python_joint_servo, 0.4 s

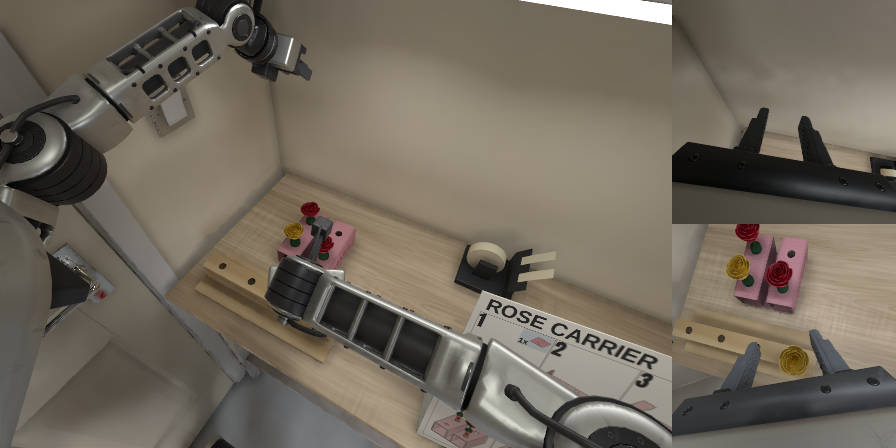R joints 104 22 -102 111 -109 66 70, 462 11 154, 47 22 -86, 43 -90 0, 65. L joints 113 12 -106 26 98 -56 16, 757 219 371, 77 0 -64, 0 -100 0, 40. Torso joints 402. Camera 227 -150 655, 57 29 -77, 47 -88 2
right.servo_j([1.821, 0.388, -1.779, 1.930, -1.907, 1.152, 1.216])
right.gripper.move(0.065)
left.servo_j([1.965, 0.208, -1.855, 0.451, 1.703, -0.983, 0.275])
left.gripper.move(0.040)
torso.move(0.402)

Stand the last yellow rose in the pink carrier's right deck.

right.servo_j([1.826, 0.433, -1.782, 2.001, -1.919, 1.164, 1.241])
